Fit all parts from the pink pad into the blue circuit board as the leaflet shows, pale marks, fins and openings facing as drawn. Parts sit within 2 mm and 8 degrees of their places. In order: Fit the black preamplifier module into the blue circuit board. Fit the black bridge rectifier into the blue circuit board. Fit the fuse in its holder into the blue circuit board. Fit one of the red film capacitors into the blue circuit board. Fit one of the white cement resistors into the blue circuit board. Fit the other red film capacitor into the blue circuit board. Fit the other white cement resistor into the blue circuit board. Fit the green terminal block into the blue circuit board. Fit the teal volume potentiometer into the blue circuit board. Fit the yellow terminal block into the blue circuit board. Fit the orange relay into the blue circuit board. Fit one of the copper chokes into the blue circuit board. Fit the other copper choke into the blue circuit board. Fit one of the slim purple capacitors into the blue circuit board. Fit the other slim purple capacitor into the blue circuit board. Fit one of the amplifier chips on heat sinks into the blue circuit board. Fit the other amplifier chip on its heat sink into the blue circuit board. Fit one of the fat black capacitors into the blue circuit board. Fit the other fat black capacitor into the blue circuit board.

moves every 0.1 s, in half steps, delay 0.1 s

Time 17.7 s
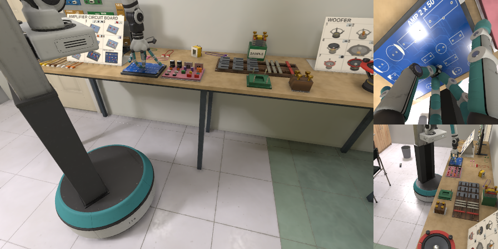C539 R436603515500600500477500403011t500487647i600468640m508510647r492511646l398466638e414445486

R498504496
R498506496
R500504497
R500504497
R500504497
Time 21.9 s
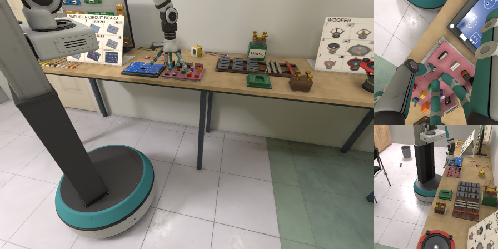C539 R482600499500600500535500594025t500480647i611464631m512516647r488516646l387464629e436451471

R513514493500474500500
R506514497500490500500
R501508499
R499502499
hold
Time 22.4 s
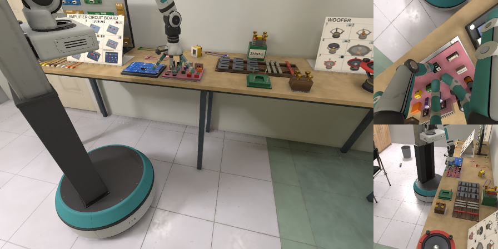C539 R484603499499600500523500597025t500480647i611464631m512516647r488516646l387464629e438454471

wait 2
R497510497
R497518497
R499520499
R499514499t500502500i502500498m499498500r501499500
R499510499t500506500m497496500r503496500
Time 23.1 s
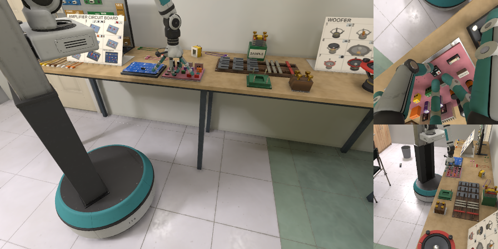C539 R483607498499600500523500597025t500480647i611464631m512516647r488516646l387464629e440456472

hold
Rm496496500r503496500
R500500497t500503498i502499498m498497498r501498498l501500501
Rt500505496i499500500m497496497r502497497l505501504
Ri497500502m498496497l506502505
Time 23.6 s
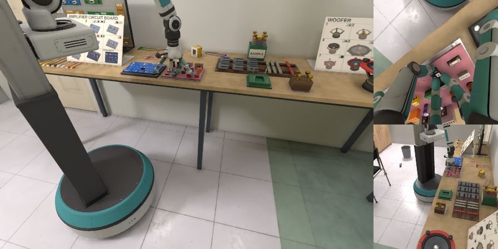C539 R483608498499600500523500597019t500483647i610465632m510514647r489514647l388464630e440457473

Rt500505497i497501503l506502505
R499492499i498500501l506502505
R499484499l506502504
R499476499i499500500l506502504
R497472500i496502503l506502504
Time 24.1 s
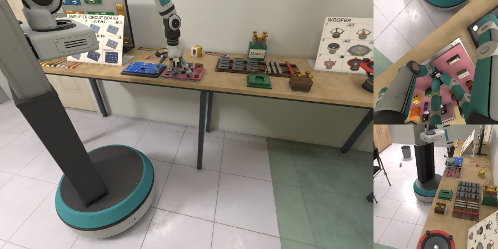C539 R483605498500600500523500597019t500483646i604466636m510514647r490514646l398467637e439455472

R487460505i494502504
R471452511
R443464526
R416482539i498501501l501500501
R397494548
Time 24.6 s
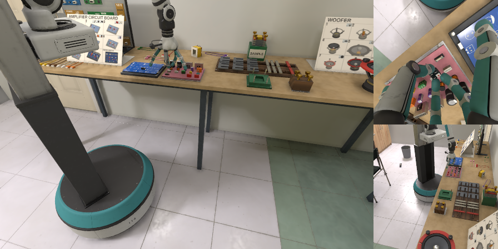C539 R472597504500600500523500597019t500483646i599468640m510514647r490514646l402468640e429447473

R384498553
R377500554
R377498554
R378498556
R380498554
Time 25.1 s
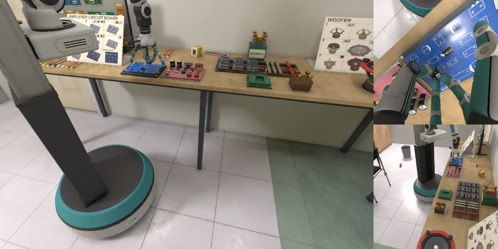C539 R440597519500600499523501597019t500483646i598468640m510514647r490514646l402468641e413443483

R388500551
R401502544
R426514532
R452526521
R479528510
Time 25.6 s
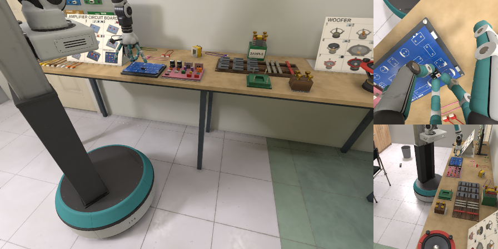C539 R416600530500600499523501597019t500483646i598468640m510514647r490514646l402468641e401444491

R493522502
R500512497
R500504497
hold
hold
R501502499501496499500
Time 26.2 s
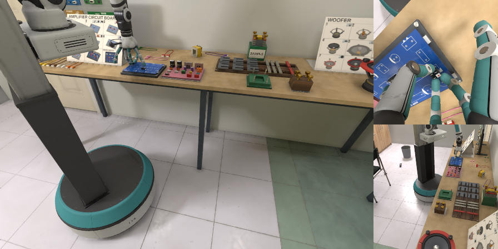C539 R416603530500600500523500597019t500483646i598468640m510514647r490514646l402468641e402446494

R500504497501494499500t500504498m499495497r501497499
R500506497500496500500
R500504497
R500504497
R500504497
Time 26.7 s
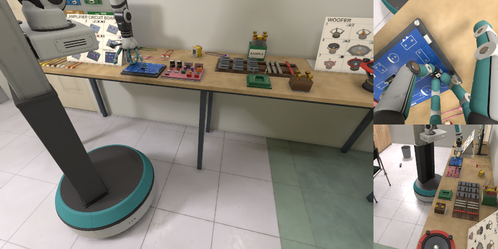C539 R416605530500600500520500598019t500483647i598468640m511513646r489514646l402468641e402447495

hold
hold
hold
R500500497
R500502497t500504498i499500501m498497499l501500500
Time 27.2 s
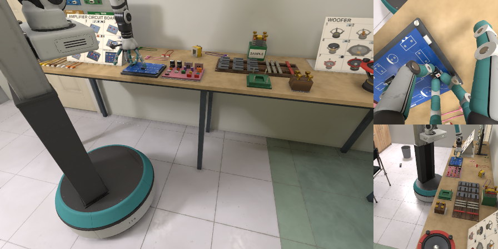C539 R416606530500600500520500598019t500483646i598468640m511514646r489514646l402468641e402448495

Rt500501500i499500500m499499500r500499500
Rt500499500i500500499m501500500r500501500l499500500
Ri501500500m501500500r499501500l499500500
Rt500498500i501500500m501501500
Rm501501500r499501500l501500500
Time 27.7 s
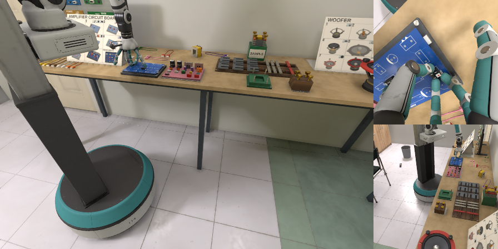C539 R416606530500600500520500598021t500482646i598468640m511514646r489515646l401468640e402448496

Rt500498500r499501500
R500494497
R500488497t500498501m501501500r498501500
R501480496t500499500i503499498r499501500l496499498
R505476494i509497494l491497494
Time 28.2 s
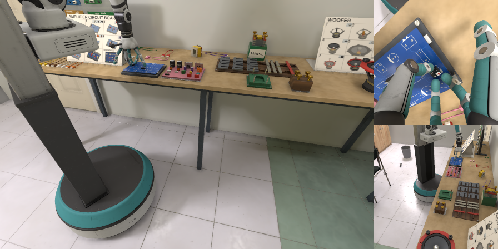C539 R416604530500600500520500598024t500480647i598468640m512515646r488516646l401468640e402447494

R524476487i511496492m500501500l490497493
R543478475t500502500i512496490m499500500r501500500l489496491
R568486463t500504500m497497500r503497500
R589494452500502500500t500504500
R602498445t500505500m497497500r503496500
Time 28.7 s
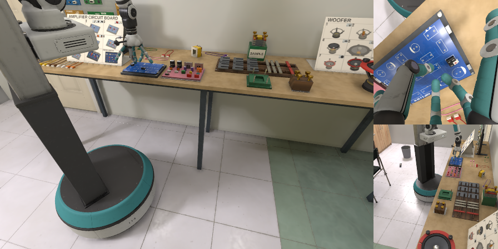C539 R430600523500600500521500598019t500483646i612464630m510514646r489515646l388463630e409444487

R607498442t500504500m497497500r503496500l499500499
R611498440t500504498i500500501m498497498r502497498
R611498440499502499500t500512493i498501502m494491494r506491494l502501502
R606498443t500499500i501500500m501500500r499500500l499500500
R598500449t500505498i498501502m497496498r503496498l502501502
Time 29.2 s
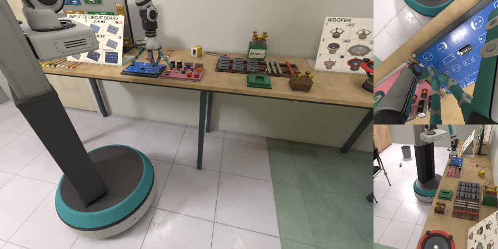C539 R462599506499600500522500598006t500491644i612464630m507508644r492509644l388463630e425446477

R578506458t500508495i494502505m494493495r506493495l504501503
R557512469t500515490i494502505m491489491r510488491l507502506
R529516481t500510494i494502505m493492494r508492494l507502505
R511516491t500503499i494502505m496497498r504497498l508503506
R501510499t500497502i494502505m499502501r501502501l508503506
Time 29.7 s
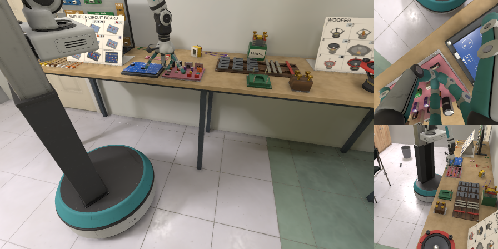C539 R472603501499600499522501598000t500495642i604466636m506506643r494506643l402468641e433450474

R500502500501502499500t500492504i507497494m502506503r498505503l487496489
Rt500492504m501505503l487496490
Ri508497493
Ri504499496l494498494
Rl496499496
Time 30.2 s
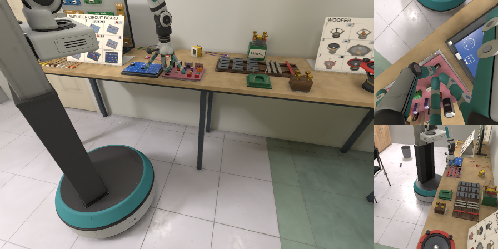C539 R473603501500600500523500597011t500487646i611464631m508511647r492510646l390464632e433451474

R500500497l497499497
R500510497l498499498
R500518497
R499518499l496499496
R499514499500502500500t500501500m499498500r501500500l497499497
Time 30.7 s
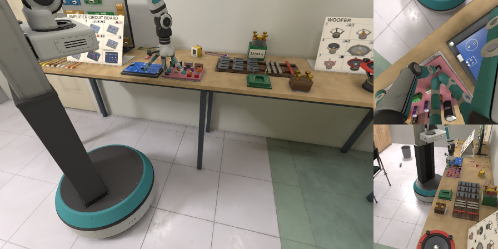C539 R473607501500600500523500597011t500486646i612463629m508511647r492510646l390464632e435453475

R499508499t500504500m497496500r503497500
R500504497m497496500
Rt500504500m497495499r503497500
R499500499t500501500m499498499r501499500
Rt500503498i499500502m497496497r502498498l498499498
